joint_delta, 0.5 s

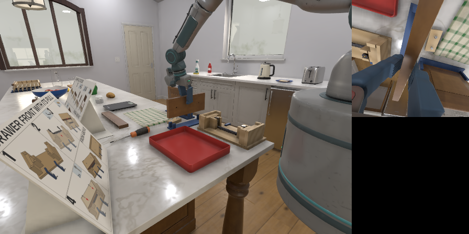R joints 0 62 71 -20 49 106, 710 -69 134, -1 -26 -97, 100 -4 0, 18. Torso joints 423. Base. Camera -5 560 374, 75 -58 -33, -62 -78 -2

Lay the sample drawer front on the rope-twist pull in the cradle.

R526444533570542347482 B500500500
